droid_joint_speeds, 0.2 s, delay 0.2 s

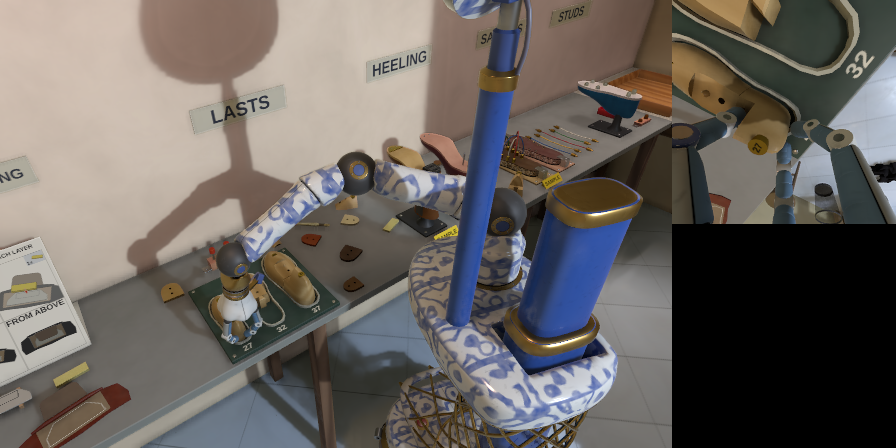R joints -63 69 43 63 -53 59 -88, 149 623 45, 9 11 -99, -95 -28 -12, 44, tips 0 -55 144, 15 9 146, -15 9 147. Torso joints 535. Base. Camera -648 567 922, 78 -20 -59, -29 -96 -5

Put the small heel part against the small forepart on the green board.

[0.04, -0.12, 0.03, 0.06, 0.04, 0.06, 0.00, 0.71, 0.000, -0.027, 0.000, 0.000, 0.000, 0.000, 0.000, 0.000, 0.000, 0.000, 0.000, 0.000, 0.00]
